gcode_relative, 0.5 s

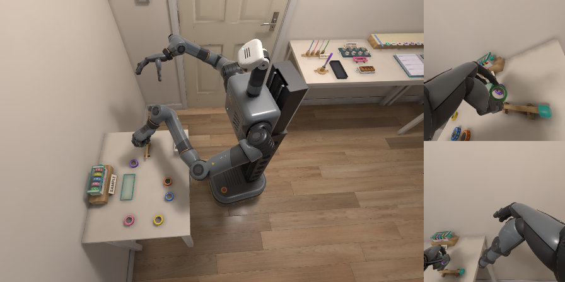R 495 -325 287, 48 64 -61, 87 -45 21, 96, tips 17 -13 122, 29 106 124, 6 107 125, -18 107 121. L 611 -38 94, 18 14 -97, -91 -36 -22, 23, tips 16 -18 123, 26 -71 125, 6 -44 64, -13 -42 57. Base. Camera 439 606 1105, -16 -48 -86, -96 27 3

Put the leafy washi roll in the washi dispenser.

T2 G91 G1 X-85.4 Y17.4 Z8.2 A18.9 B5.6 C-7.5 S8.2
